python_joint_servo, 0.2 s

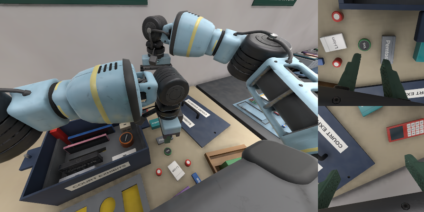R joints 133 27 -94 70 -79 97 -122, 610 -193 1042, 0 0 -100, 26 97 0, 104. L joints 126 -9 -90 89 98 -89 -5, 379 -136 965, 0 -1 -100, 98 -21 0, 33. Torso joints 395. Base. Head -23 43. Camera 196 -31 1304, 67 -29 -68, -39 -92 0
right.servo_j([2.319, 0.480, -1.643, 1.222, -1.371, 1.698, -2.138])
right.gripper.move(0.104)
left.servo_j([2.196, -0.148, -1.564, 1.549, 1.711, -1.552, -0.081])
left.gripper.move(0.033)
torso.move(0.395)
base.move(0.000, 0.000, 0.000)
head.move(-0.401, 0.751)

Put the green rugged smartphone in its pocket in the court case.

right.servo_j([2.319, 0.482, -1.643, 1.224, -1.371, 1.698, -2.138])
left.servo_j([2.196, -0.151, -1.564, 1.546, 1.711, -1.553, -0.080])
base.move(-0.009, -0.012, 0.002)
head.move(-0.398, 0.750)
